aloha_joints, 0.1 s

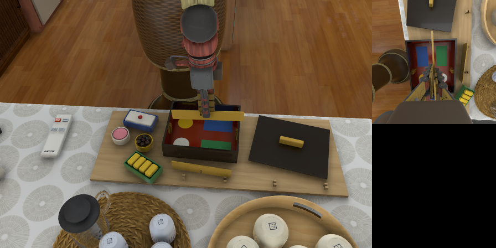R joints 5 25 33 92 7 29 -82, 585 -28 139, 2 6 -100, 94 -33 0, 3. Torso joints 264. Camera 1172 -175 792, -64 9 -76, 19 98 -4
[0.082, 0.442, 0.580, 1.607, 0.130, 0.498, -1.433, 0.02, 0.264]

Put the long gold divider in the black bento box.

[0.104, 0.447, 0.599, 1.619, 0.126, 0.469, -1.452, 0.00, 0.264]
